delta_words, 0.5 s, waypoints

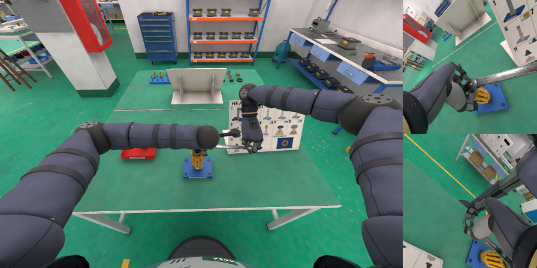R 211 484 364, 1 100 -2, 14 -2 -99, 19, tips 15 28 124, 24 60 125, 6 64 125, -10 43 56, -22 42 51. L 6 501 372, -1 100 2, 23 2 -97, 24, tips 16 -20 107, 17 -73 108, 7 -45 63, -10 -43 56, -22 -42 51. Base. Head 0 48. Camera 684, 0 74 67, 100 0 0

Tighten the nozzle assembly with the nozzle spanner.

R left 4 near 2 tipaway 0 close 15t504526491i498488495m500486494r500500500l500500500 L left 4 up 1 near 1 tipaway 0 close 15t501485495i502513496m500500500r500501500l500500500 B500500500
